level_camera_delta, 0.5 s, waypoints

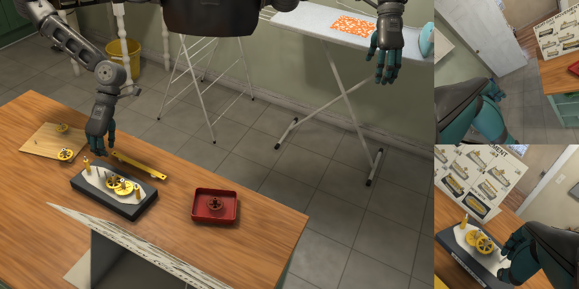R -305 782 813, 1 100 -2, -35 -2 -94, 24, tips 15 28 125, 23 67 126, 7 67 125, -10 40 66. L 452 528 895, 0 100 0, 3 0 100, 96, tips 15 12 123, 21 -106 124, 4 -106 125, -13 -107 122. Base. Camera 906, 2 68 73, 100 -3 0

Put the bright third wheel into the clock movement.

R340511558503521501499t500500500i500500500m500499500r500500500 L500500500500500500500 B500500500
